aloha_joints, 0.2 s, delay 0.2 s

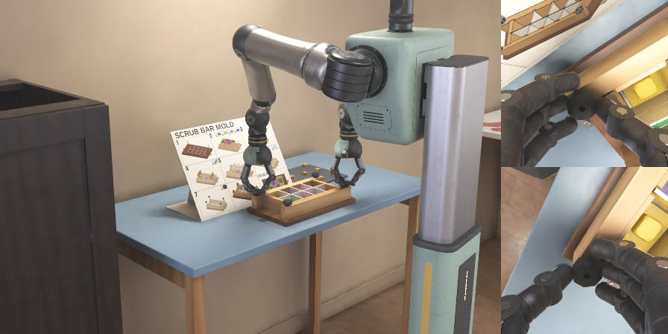R joints 83 59 -111 131 -72 -21 135, 345 -264 921, 1 -1 -100, 91 42 0, 23, tips 0 -19 145, 23 14 146, 0 21 147, -23 16 147. L joints 103 -7 -138 81 -43 20 -138, 533 -19 920, -1 1 -100, -75 -66 0, 21, tips 0 18 144, 23 -13 145, 0 -21 147, -23 -13 145. Torso joints 845. Base. Camera -780 1721 1638, 59 -76 -28, -79 -61 -1
[1.793, -0.123, -2.404, 1.411, -0.746, 0.345, -2.409, 0.17, 0.000, 0.018, 0.144, 0.023, -0.013, 0.145, 0.000, -0.021, 0.147, -0.023, -0.013, 0.145, 1.450, 1.024, -1.939, 2.282, -1.251, -0.366, 2.348, 0.18, 0.000, -0.019, 0.145, 0.023, 0.014, 0.146, 0.000, 0.021, 0.147, -0.023, 0.016, 0.147, 0.845, 0.000, 0.000, 0.000]

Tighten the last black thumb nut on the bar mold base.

[1.799, -0.131, -2.422, 1.413, -0.725, 0.351, -2.480, 0.05, 0.000, 0.012, 0.142, 0.023, -0.013, 0.144, 0.000, -0.010, 0.143, -0.023, -0.012, 0.144, 1.437, 1.022, -1.927, 2.279, -1.255, -0.367, 2.821, 0.06, 0.000, -0.015, 0.143, 0.023, 0.013, 0.145, 0.000, 0.015, 0.145, -0.023, 0.016, 0.146, 0.846, 0.000, 0.000, 0.000]
